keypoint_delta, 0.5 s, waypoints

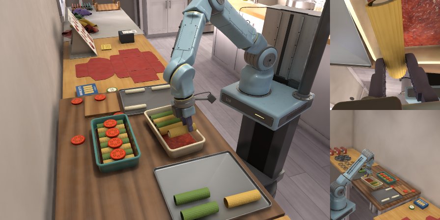R 82 526 710, 21 97 -12, -39 19 90, 28. Camera 616, 0 54 84, 100 0 0

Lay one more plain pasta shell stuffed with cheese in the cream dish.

R508500486500499502503498493
